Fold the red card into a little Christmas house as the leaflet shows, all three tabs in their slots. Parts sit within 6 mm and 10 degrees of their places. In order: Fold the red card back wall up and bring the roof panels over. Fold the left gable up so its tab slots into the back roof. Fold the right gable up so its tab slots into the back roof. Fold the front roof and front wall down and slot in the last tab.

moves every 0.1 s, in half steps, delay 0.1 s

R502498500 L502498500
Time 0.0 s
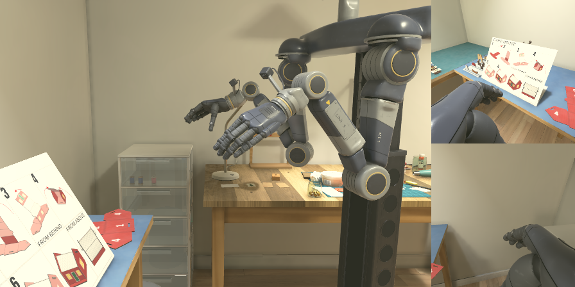C509 R485531580449578465420471552096t515488623i521606624m504606625r487607622l472604602e580558566 L511533453447580528557510582096t515512623i521394624m504394625r487393622l472396602e600558471

B503503497
B510512490
B520524481
B528534473
L499506484 B534540468
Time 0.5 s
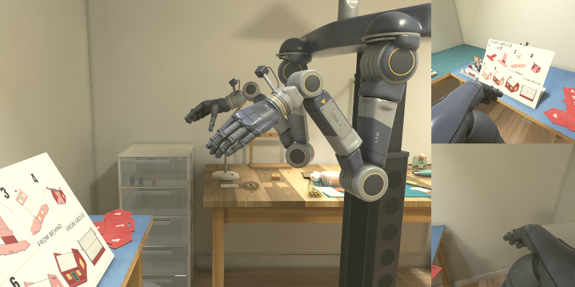C509 R484531577447578467423471557096t515488623i521606624m504606625r487607622l472604602e578558556 L504532448448580530561510578096t515512623i521394624m504394625r487393622l472396602e593558460

R497500490 B536543466
B535541467
B530536471
B524528477
B515517485
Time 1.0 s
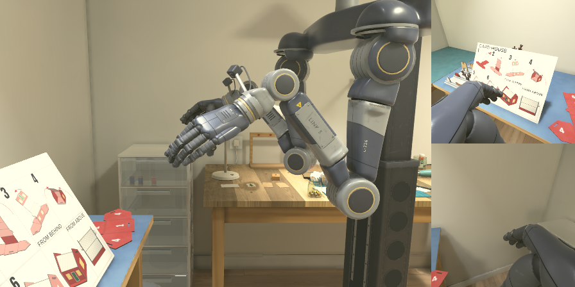C509 R480531563444579474430471565096t515488623i521606624m504606625r487607622l472604602e572558534 L485534433453580537570509571096t515512623i521394624m504394625r487393622l472396602e576558437

B505506494
hold
hold
hold
hold
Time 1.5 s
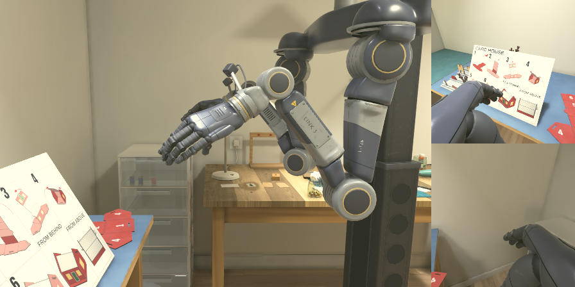C509 R481531564443578474430471566096t515488623i521606624m504606625r487607622l472604602e572558532 L484533434453580537571510570096t515512623i521394624m504394625r487393622l472396602e575558435

hold
hold
hold
hold
hold
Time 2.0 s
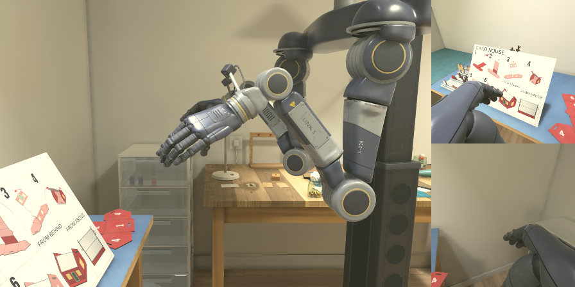C509 R481531563444579475430471566096t515488623i521606624m504606625r487607622l472604602e572558532 L484533433453580537571509570096t515512623i521394624m504394625r487393622l472396602e574558435

E499497
E492482
E482460
E476446
E479452
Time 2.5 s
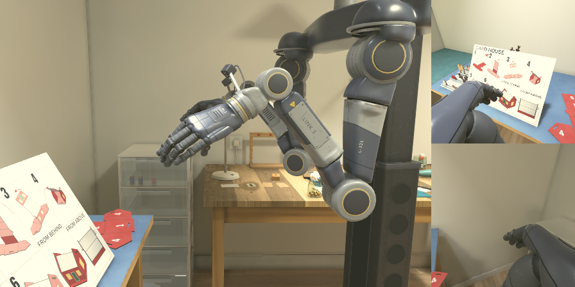C509 R481531563444579475430471566096t515488623i521606624m504606625r487607622l472604602e572558532 L484533433453580537571509570096t515512623i521394624m504394625r487393622l472396602e574558435

hold
hold
hold
hold
hold
hold
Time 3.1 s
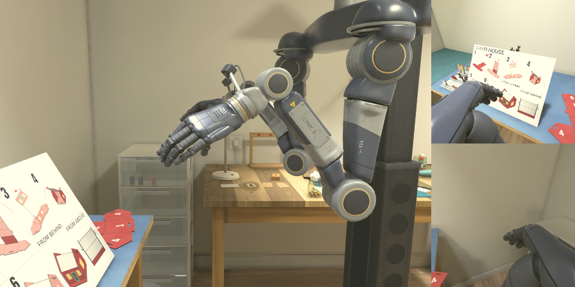C509 R481531563444579475430471566096t515488623i521606624m504606625r487607622l472604602e572558532 L484533433453580537571509570096t515512623i521394624m504394625r487393622l472396602e574558435

hold
Lt505497501i500497499m500499500
Lt534476501i501487494m500492499r500497499
Lt557446489i503478488m500478495r499488496l498496497
Lt553420469i505468477m500465486r497476488l494493495
Lt515412454i504475479m500468484r496473484l491487489
Lt485434462m500480487r497481487l490484486
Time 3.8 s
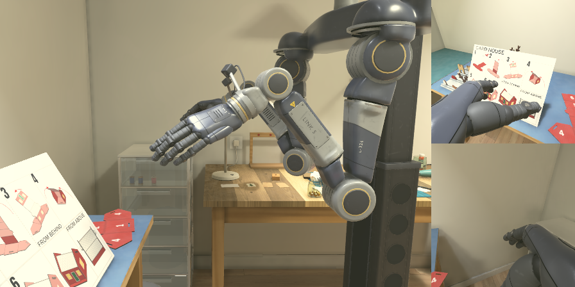C509 R481531563444579475430471566096t515488623i521606624m504606625r487607622l472604602e572558532 L484533433453580537571509570057t581432595i525363604m504359613r485370611l467391599e574558435

Li501495495m500490491r498488490l494489489
Lt485488494i501496496m501493493r499491491l497494493
Lt493495498l499497496
R500498498 Lt496498500i501497496l499496495
R495498494498496502500 Lt498499500
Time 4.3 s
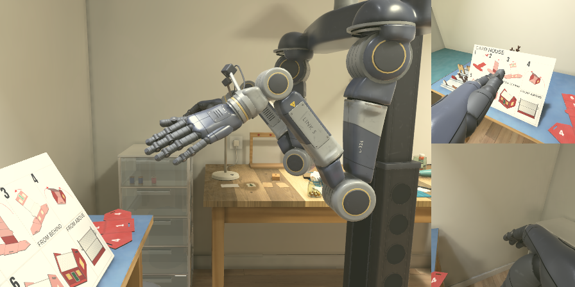C509 R480531563444579475430471566096t515488623i521606624m504606625r487607622l472604602e572558532 L484533433453580537571509570030t557397575i527358599m505346602r483355598l461381590e574558435

R485498485494492503500 Lt501501500l499496495
R471496475492488505500 Lt502500499
R458492462489482507500 Lt500500499
R449488453485476507500
R442484441483470510500
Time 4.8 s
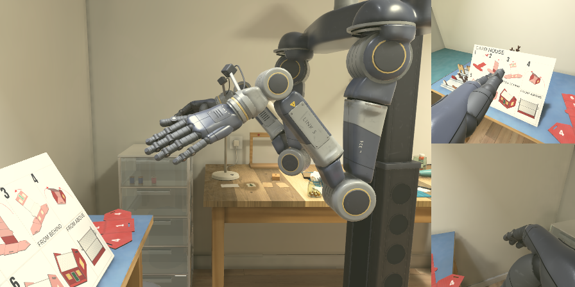C509 R471529554445573459423473557096t515488623i521606624m504606625r487607622l472604602e565558535 L484533433453580537571509570030t556396574i527358599m505346602r483355597l461380588e574558435

R437480430481464510500e450498529
R436474422481462508500e443496536
R440470415481460508500e437492538
R443466407480456506500e433486538
R449464404480454502500e428478543
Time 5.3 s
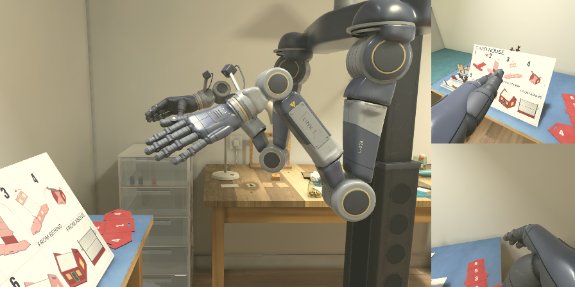C509 R454522530462559429407476529096t515488623i521606624m504606625r487607622l472604602e548556545 L484533434453580537571509570030t556396574i527358599m505346602r483355597l461379588e574558435

R455464406482452500500e426472547
R461468409484454496500e426464549
R468470417485456489500e426456551
R473476428489460485500e429450553
R474480442492466483500e433442553
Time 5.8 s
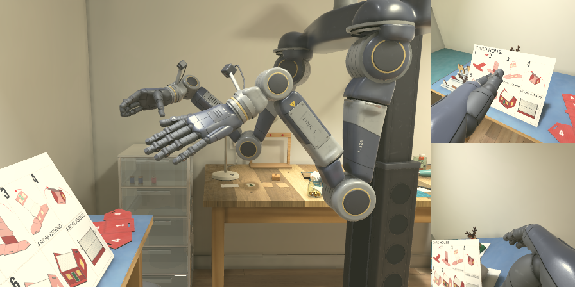C509 R444514506502549413402485490096t515488623i521606624m504606625r487607622l472604602e528546559 L484533434453580537571509570030t556396574i527358599m505346602r483355597l461379588e575558435

R476484456494470480500e437434552
R473488472496476476500e443428552
R469490489498484474500e448426547
R464488503498492476500e456422542
R461486518500498478500e464420540
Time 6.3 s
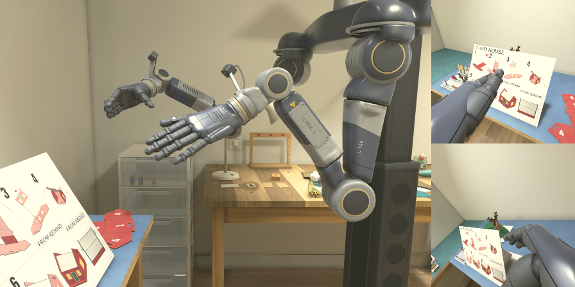C509 R437510500530542414405506470096t515488623i521606624m504606625r487607622l472604602e512526572 L484533434453580537571509570030t556396574i527358599m505346602r483355597l461379588e575558435

R459484530500504478500e467420535
R457480538500508480500e475424531
R458476544500512484500e480428526
R458474546501514486500e486430521
R462472548499514490500e490438517
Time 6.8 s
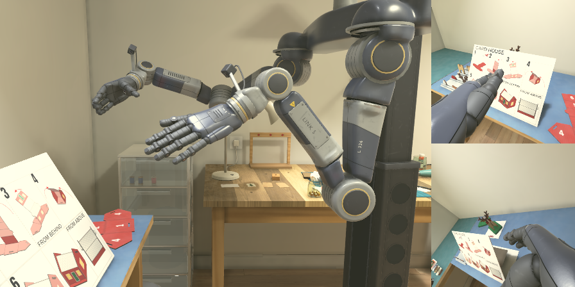C509 R424505511530536412406524477096t515488623i521606624m504606625r487607622l472604602e506505581 L484533434453580537571509570030t556396574i527357598m505346602r483355597l461379588e575558435

R468470547499514492500e493446513
R474472541499512494500e495452509
R479476534500510498500e494464505
R486480525500508498500e496474502
R493486515500506498500
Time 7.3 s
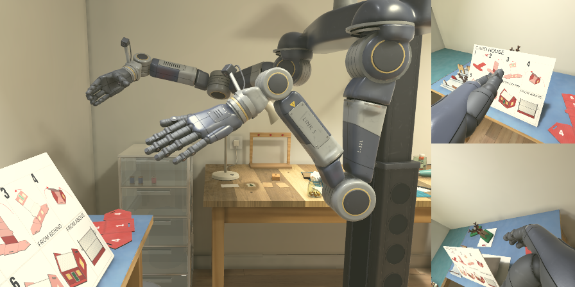C509 R416498522522534409405528487096t515488623i521606624m504606625r487607622l472604602e505493583 L484533434453580537571509570030t556396574i527357598m505346602r483355597l461379588e575558435

R498492504
hold
hold
Ll500501500
Li500498497
hold
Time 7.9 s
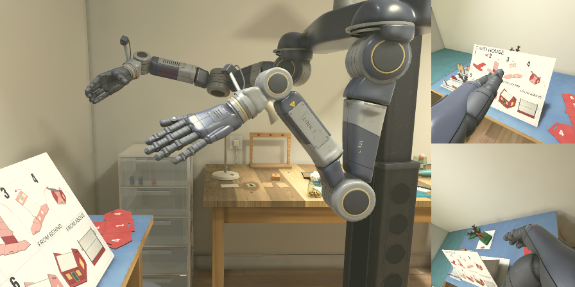C509 R415497523521534408405529488096t515488623i521606624m504606625r487607622l472604602e505492583 L484533434453580537571509570030t556396574i527357598m505346602r483355597l461380589e575558435

R508498495 Ll499496495
Li500498498
Li500497496
Li500498497
Li500499498
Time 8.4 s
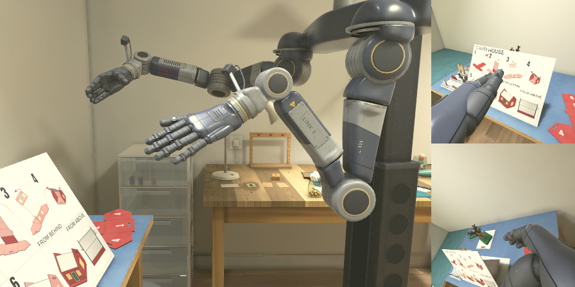C509 R416497522521534408405529488096t515488623i521606624m504606625r487607622l472604602e506493584 L484533434453580537571509570031t556396574i527356596m505346602r483355597l461379588e575558435

Li500501501
L498498504500502500500
L488496519500506500500
L474494539500512500500
L461492560500516500500e460492498
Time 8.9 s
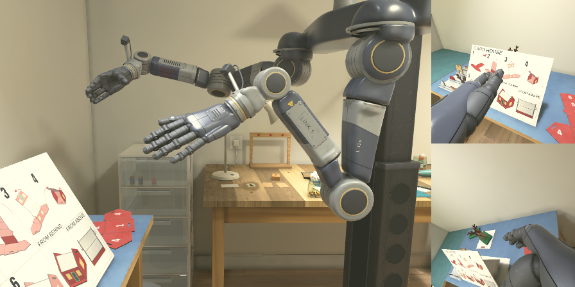C509 R416497522521534408405529488096t515488623i521606624m504606625r487607622l472604602e506493584 L481533437454580539573509568030t556396574i527357597m505346602r483355597l461379588e571557435

L453490581498522502500e449488497
L449486597494526503500e438484498
L446482614490528501500e426474499
L449480621486530501500e420466502
L454480625482530502500e418460502
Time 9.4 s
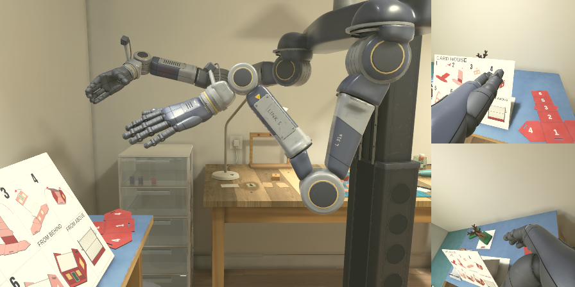C509 R416497522521534408405529488096t515488623i521606624m504606625r487607622l472604602e506493584 L467529464464583543587513548030t556396574i527357597m505346602r483355597l461379588e553551435

L459482620476528504500e416452502
L464486610470524505500e418444502
L465490594469518507500e422438503
L465490576467514509500e428434503
L465490556467508509500e436432504
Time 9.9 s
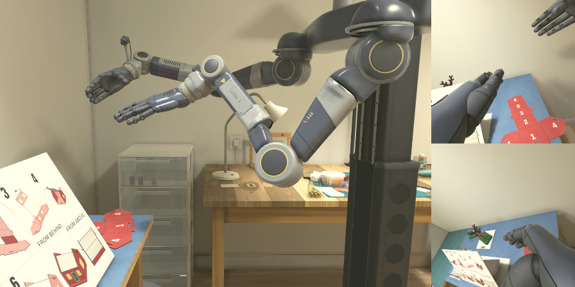C509 R416497522521534408405529488096t515488623i521606624m504606625r487607622l472604602e506493584 L456526493469591527594525522030t556396574i527357597m505346602r483355597l461379588e531535436

L465488535467504511500e446434505
L466486521471502511500e456440504
L469486509475498510500e464446503
L474486500481496510500e474456502
L480488498487498507500e482468502
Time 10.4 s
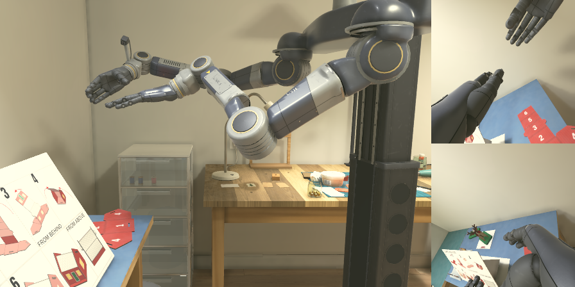C509 R416497522521534408405529488096t515488623i521606624m504606625r487607622l472604602e506493584 L445523500461592501592539511030t556396574i527357597m505346602r483355597l461379588e519519437

L490490497490498505500l500501500e490480501
L498494496
hold
Ll499496495
hold
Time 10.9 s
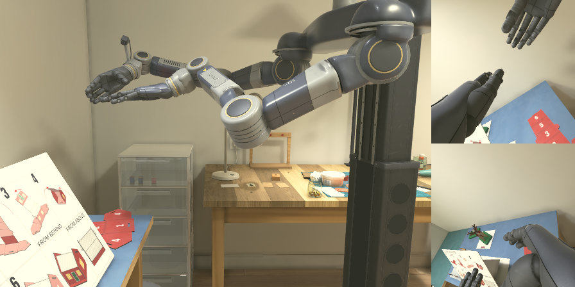C509 R416497522521534408405529488096t515488623i521606624m504606625r487607622l472604602e506493584 L442522499458591495590542510030t556396574i527357597m505346602r483355597l461382591e518517437

hold
hold
L504498498
L506498495
hold
L504498498
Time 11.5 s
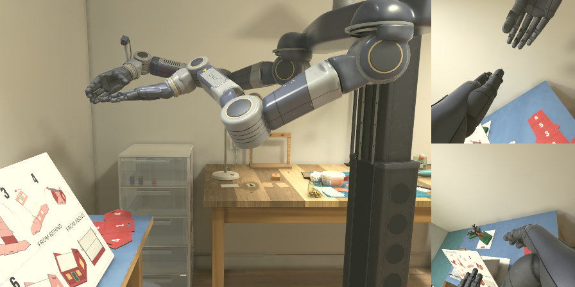C509 R416497522521534408405529488096t515488623i521606624m504606625r487607622l472604602e506493584 L443522499458591495590542510030t556396574i527357597m505346602r483355597l461379588e518517437

hold
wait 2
R504502498 L504504498
R504510498e498512496 L504512498e500512498
R504520498e498520496 L504520498e498522500
R502526500e496528496 L502524498e498528500
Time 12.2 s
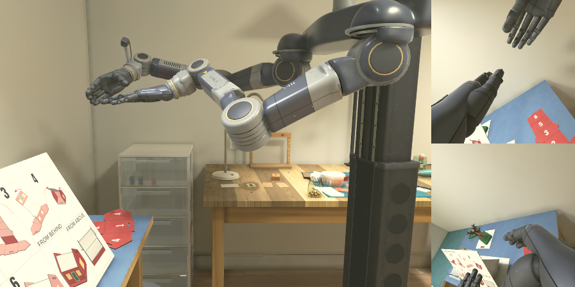C509 R416500522521534408405529488096t515488623i521606624m504606625r487607622l472604602e506495584 L443525499458591495590542510030t556396574i527357597m505346602r483355597l461379588e518520437

R502530500e496534496 L502530500e500532500
R504536498e498540496 L502538500e500538500
R506544497e498544496 L504544498e502544500
R504550498e498548496 L504550498e504548500
R504546498e498546496 L502548498e502546500
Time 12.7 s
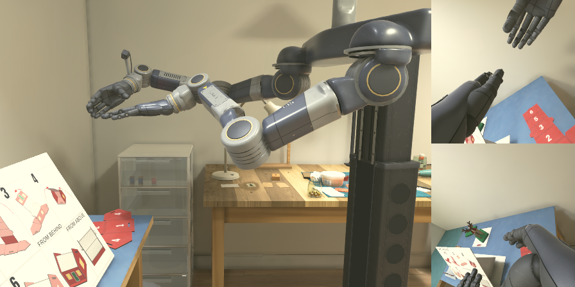C509 R416512522521534408405529488096t515488623i521606624m504606625r487607622l472604602e506507584 L443536499458591495590542510030t556396574i527357597m505346602r483355597l461379588e518531437

R504542498e498544496 L502544498e500544500
R502540498e496540496 L504538498e500542500
R502538498e496540496 L504538500e500540500
R504538498e498542496 L504538500e500540500
R504538498e498542496 L502540498e500540500
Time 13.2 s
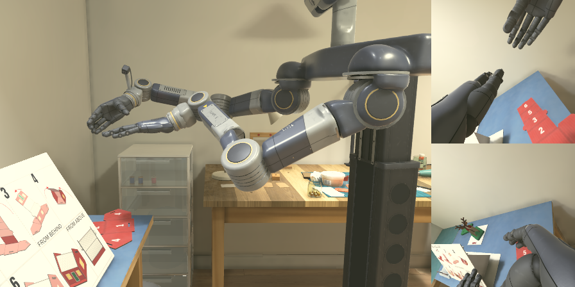C509 R416524522521534408405529488096t515488623i521606624m504606625r487607622l472604602e506519584 L443549499458591495590542510030t556396574i527357597m505346602r483355597l461379588e518543437

R504540500e498542496 L502542498l500501500e500542500
R504542498e498542496 L502544498e500544500
R504542498e498544496 L504544498e500544500
R504538498e498542496 L504538498l499496495e500542500
R504540498e498542496 L504538500e500542500
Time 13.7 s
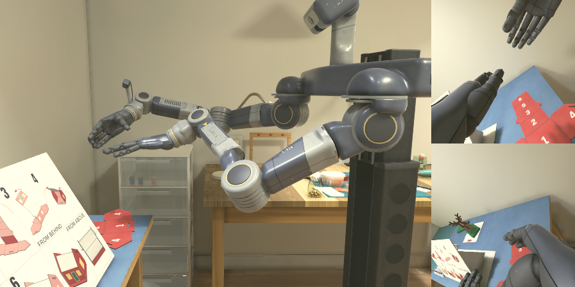C509 R416536522521534408405529488096t515488623i521606624m504606625r487607622l472604602e506531584 L443561499458591495590542510030t556396574i527357597m505346602r483355597l461381590e518555437

R502538500e496542496 L502538500e500540500
R502540500e498542496 L502542498e500542500
R504542498e498542496 L502542498e500544500
R504544498e498544496 L502544498e500544500
R502538498e498542496 L502538500e500542500
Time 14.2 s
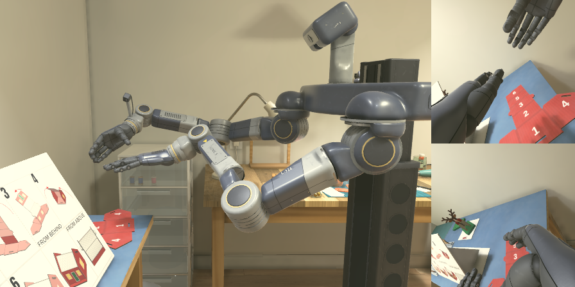C509 R416548522521534408405529488096t515488623i521606624m504606625r487607622l472604602e506543584 L443573499458591495590542510030t556396574i527357597m505346602r483355597l461379588e518567437

R502538498e498542496 L504538500e500542500
R504538498e498542496 L504540500e500542500
R504544498e498546496 L502544498e502544498
R504542498e498544496 L502542498e502542500
R502536498e498538496 L502536498e500538500
